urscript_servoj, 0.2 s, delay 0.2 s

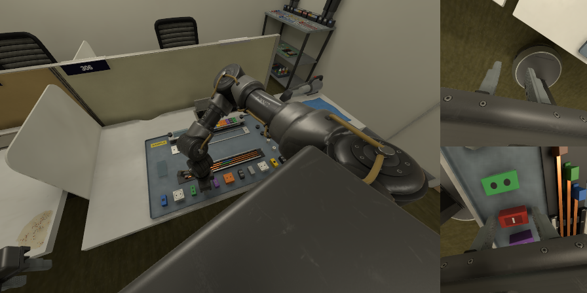R joints 84 15 -125 118 -60 -21 -62, 369 -144 28, 0 0 -100, 94 -34 0, 60. L joints 118 55 -129 139 -68 -1 169, 360 350 207, 0 0 -100, 0 -100 0, 42. Torso joints 739. Base. Head -36 53. Camera 110 -44 687, 49 -36 -80, -59 -81 0
servoj([1.4686, 0.2691, -2.1732, 2.0565, -1.0390, -0.3730, -1.0753]) # right
rq_move(116) # right
servoj([2.0670, 0.9561, -2.2563, 2.4272, -1.1849, -0.0135, 2.9442]) # left
rq_move(158) # left
set_torso([0.739])
set_base([0.000, 0.000, 0.0000])
set_head([-0.6306, 0.9222])

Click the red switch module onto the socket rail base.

servoj([1.4683, 0.2719, -2.1721, 2.0549, -1.0361, -0.3693, -1.0804]) # right
rq_move(206) # right
set_base([0.000, 0.000, 0.0001])
